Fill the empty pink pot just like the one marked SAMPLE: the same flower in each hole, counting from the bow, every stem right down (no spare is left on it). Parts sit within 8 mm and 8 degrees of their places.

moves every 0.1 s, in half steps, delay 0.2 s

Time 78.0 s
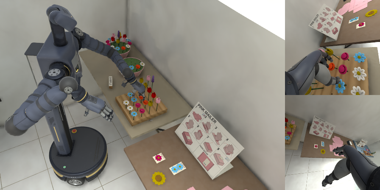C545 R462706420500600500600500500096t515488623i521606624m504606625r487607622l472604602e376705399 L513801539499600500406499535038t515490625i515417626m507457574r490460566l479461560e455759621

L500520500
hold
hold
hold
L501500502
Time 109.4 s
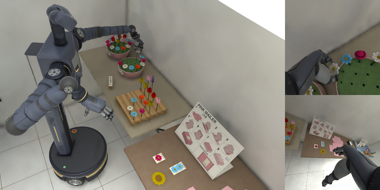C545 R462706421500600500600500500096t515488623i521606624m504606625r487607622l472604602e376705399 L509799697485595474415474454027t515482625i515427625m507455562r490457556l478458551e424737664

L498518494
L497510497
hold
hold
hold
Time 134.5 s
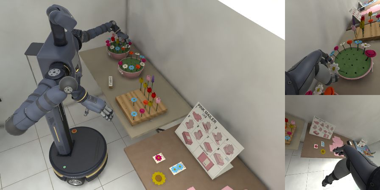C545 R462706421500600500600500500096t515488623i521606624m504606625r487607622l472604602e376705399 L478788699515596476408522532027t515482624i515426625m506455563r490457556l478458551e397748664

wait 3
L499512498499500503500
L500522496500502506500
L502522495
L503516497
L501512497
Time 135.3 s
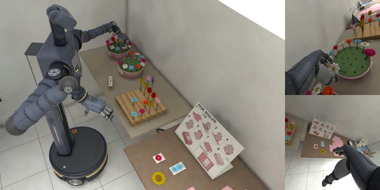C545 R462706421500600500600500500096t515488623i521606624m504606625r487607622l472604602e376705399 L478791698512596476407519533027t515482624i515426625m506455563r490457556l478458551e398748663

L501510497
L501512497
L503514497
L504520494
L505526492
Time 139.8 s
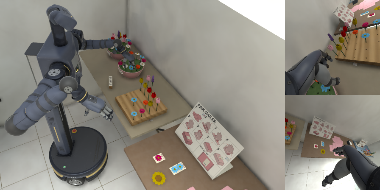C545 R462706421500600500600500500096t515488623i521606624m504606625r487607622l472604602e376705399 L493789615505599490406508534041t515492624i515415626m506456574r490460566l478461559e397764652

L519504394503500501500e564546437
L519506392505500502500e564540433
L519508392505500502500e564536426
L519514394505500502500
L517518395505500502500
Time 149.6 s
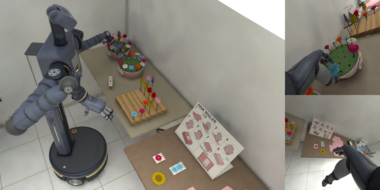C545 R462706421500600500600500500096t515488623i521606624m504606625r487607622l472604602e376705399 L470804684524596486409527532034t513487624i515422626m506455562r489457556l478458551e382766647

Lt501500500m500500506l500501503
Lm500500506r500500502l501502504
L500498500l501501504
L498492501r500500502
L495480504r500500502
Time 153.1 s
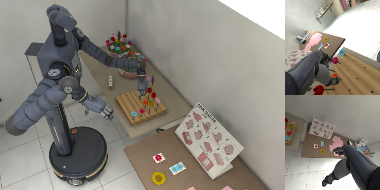C545 R462706420500600500600500500096t515488623i521606624m504606625r487607622l472604602e376705399 L516793538500600498492502600038t515489624i515417626m506456574r490460566l479461559e456764604

L514554454
L507552478
L502540495
L501522502
hold
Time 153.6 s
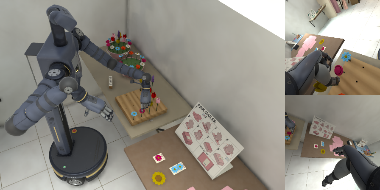C545 R462706420500600500600500500096t515488623i521606624m504606625r487607622l472604602e376705399 L520806524500600500500500600038t515489624i515417626m506456574r490460566l479461559e459762592

hold
hold
L499500503
hold
hold
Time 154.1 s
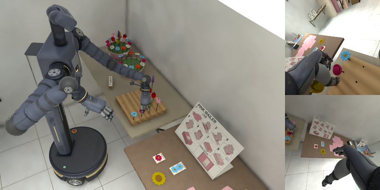C545 R462706420500600500600500500096t515488623i521606624m504606625r487607622l472604602e376705399 L521807524500600500500500600038t515489624i515417626m506456574r490460566l479461559e459762592

hold
L499518503t500496500i500504500
L497532503t500495500i500505500
L497524503t500495500
Lt500496500i500505500
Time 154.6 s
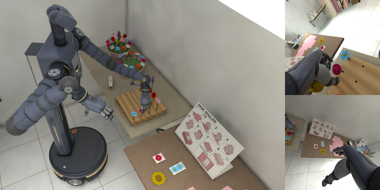C545 R462706420500600500600500500096t515488623i521606624m504606625r487607622l472604602e376705399 L520810525500600500500500600035t515488624i515419626m506456574r490460566l479461559e458763592

Lt500497500i500506500
Lt500497500i500506500
Lt500496500i500506500
Lt500496500i500503500
L500500500t500496500i500501500
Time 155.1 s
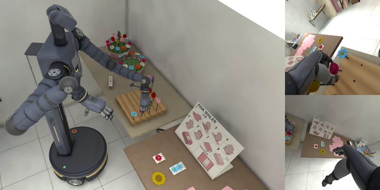C545 R462706420500600500600500500096t515488623i521606624m504606625r487607622l472604602e376705399 L520812525500600500500500600026t515482624i515427626m506456574r490460566l479461559e457763592

Lt500499500i500504499
Lt500495499i501509498m500500499r500500499
Lt501491498i502513497m500500497r500500497l501500497
L500496500t501489498i502513497
L501482502m500500497r500500497
L501464502t501489498m500500497r500500497l501500498
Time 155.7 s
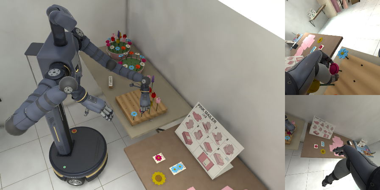C545 R462706420500600500600500500096t515488623i521606624m504606625r487607622l472604602e376705399 L520812525500600500500500600022t515480624i515429625m506456572r490460564l479461558e458763592

L500452500m500500497l501500498
L497448503m500500497r500500497l500500498
L490452519
L480454538500498500500m500500497r500499497l500500498
L470454561498492501500
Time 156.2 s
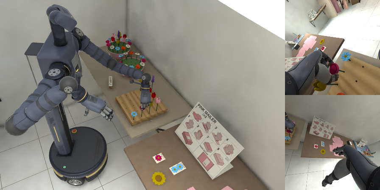C545 R462706420500600500600500500096t515488623i521606624m504606625r487607622l472604602e376705399 L520801526501600500500500600022t515480624i516430625m507456567r490460560l479461554e459762595

L461452577497486499500i501511498m500500497r500499498l500499498
L458454585499482496500
L456458586499482496500
L456462586497482497500m500499499r500499499l500499499
L458464587497480497500
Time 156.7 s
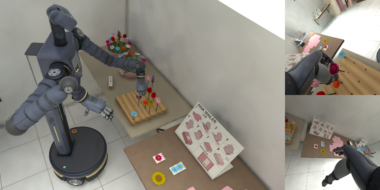C545 R462706421500600500600500500096t515488623i521606624m504606625r487607622l472604602e376705399 L510788545504600499488502599022t515479624i515430625m507456564r490459557l478460552e448767616

L457464589497480497500
L457464589497482497500r500499499l500499500
L458466591499482496500
L458468591499480496500
L457470589497480497500
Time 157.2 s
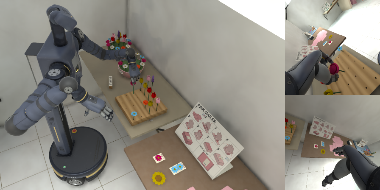C545 R462706421500600500600500500096t515488623i521606624m504606625r487607622l472604602e376705399 L498778569509600497471506595022t515479624i515430625m507455563r490458556l478458551e432767638

L457470589497482497500e422478560
L458472591499482496500e418476553
L457474594499480496500e412474549
L457476594499480496500e409476537
L459478593499482496500e412484521
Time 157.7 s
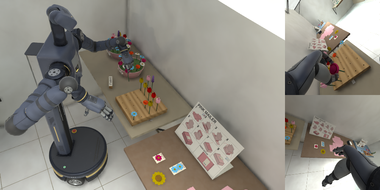C545 R462706421500600500600500500096t515488623i521606624m504606625r487607622l472604602e376705399 L486769594514599496454510588022t515479624i515430625m507455563r490457556l478458551e408760654

L459480593499482496500e418496504
L459482595497480497500e425508488
L460486597497480497500e435512480
L460490597499482498500e444514477
L460492597499480498500
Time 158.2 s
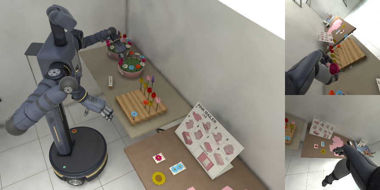C545 R462706421500600500600500500096t515488623i521606624m504606625r487607622l472604602e376705399 L474763620519598496439515578022t515479624i515430625m507455563r490457556l478458551e385760654

L461496599497480497500
L463504600497480497500
L465512599499480496500
L469526598499482496500
L475540595499480496500
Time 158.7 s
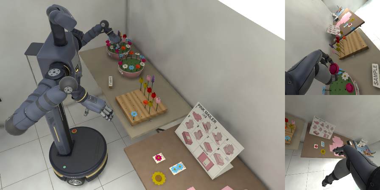C545 R462706421500600500600500500096t515488623i521606624m504606625r487607622l472604602e376705399 L464761647524597498426519565022t515479624i515430625m507455563r490457556l478458551e374764647

L485560583499480496500
L497574563499482496500t502489498
L508580538499490498500
L513574518500496500500
L514558508
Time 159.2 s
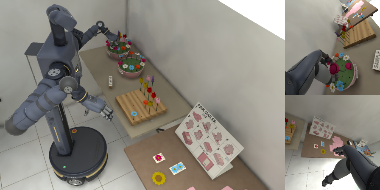C545 R462706421500600500600500500096t515488623i521606624m504606625r487607622l472604602e376705399 L459776669528596500417524551022t516480624i515430625m507455563r490457556l478458551e371768641

L511540500
L506520500
L502506499
hold
hold
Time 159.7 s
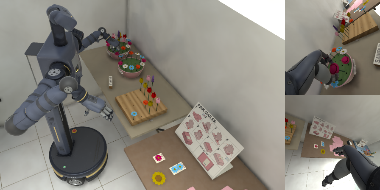C545 R462706421500600500600500500096t515488623i521606624m504606625r487607622l472604602e376705399 L462788670527596501417523550022t516480624i515430625m507455563r490457556l478458551e373770638

hold
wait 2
L500512500503498501500
L502522499504498505500
L504522500
L506516500
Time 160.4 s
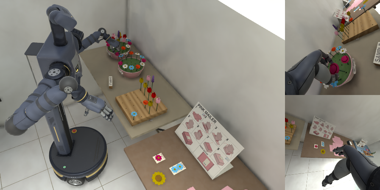C545 R462706421500600500600500500096t515488623i521606624m504606625r487607622l472604602e376705399 L462790670526597503416521550022t516480624i515430625m507455563r490457556l478458551e372771638

L504512500
L503510501
L502512499
L504514499
L506520500
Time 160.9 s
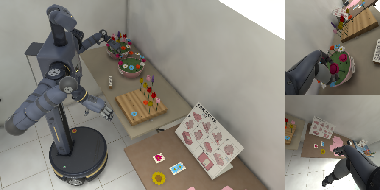C545 R462706421500600500600500500096t515488623i521606624m504606625r487607622l472604602e376705399 L463794670525597503416521550022t516480624i515430625m507455563r490457556l478458551e373772637

L509526501
L509530501
L509528501
L507522502502500499500
L504518500t500489498
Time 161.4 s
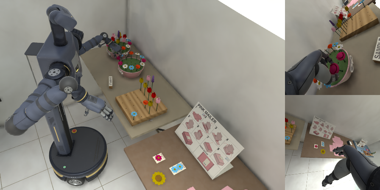C545 R462706421500600500600500500096t515488623i521606624m504606625r487607622l472604602e376705399 L466801670525597503416521550022t516480624i515430625m507455563r490457556l478458551e375773636

L502510499
hold
hold
Lt500494499i500506499
Lt501500500i500501500
Lt500502500i500499500
